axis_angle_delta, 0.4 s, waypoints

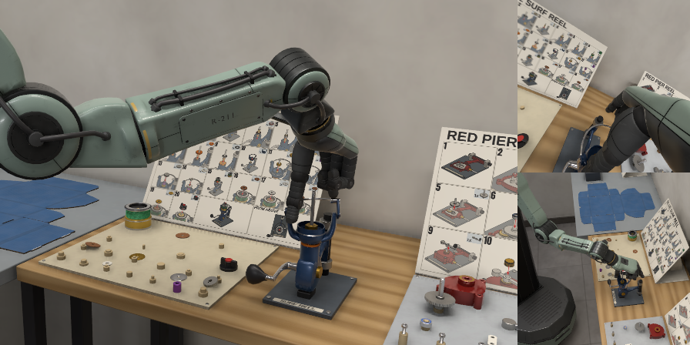R 718 193 158, 2 14 -99, 79 60 10, 81, tips 20 -13 148, 20 122 149, 7 52 89, -13 49 79. Base. Camera 360 -660 440, 28 93 -25, 96 -28 5

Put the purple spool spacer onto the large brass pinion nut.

position: 0.0 1.4 0.0; gripper: 8.1; thumb: 0.0 0.0 0.0; index: 0.0 0.2 -0.1; middle: 0.0 0.0 0.0; ring: 0.0 0.0 0.0
base: 0.0 0.0 0.0
